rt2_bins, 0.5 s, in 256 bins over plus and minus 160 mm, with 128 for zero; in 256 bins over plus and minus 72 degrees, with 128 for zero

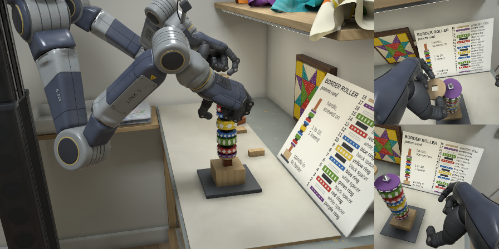R 468 -310 251, 4 47 -88, 100 -9 0, 38, tips 15 10 114, 15 83 115, 6 43 74, -10 40 66, -22 39 59. L 491 -158 302, 11 -46 -88, -97 -23 0, 27, tips 16 -19 107, 16 -76 108, 7 -45 63, -10 -43 56, -22 -42 51. Base. Camera 290 -1111 544, 10 93 -35, 99 -13 -5

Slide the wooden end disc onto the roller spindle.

0 128 128 128 128 128 128 155 128 128 128 128 128 128 128 128 128 128 128 128 128 128 128 133 104 131 125 126 126 224 128 128 128 128 128 128 128 128 128 128 128 128 128 128 128 128 128 128
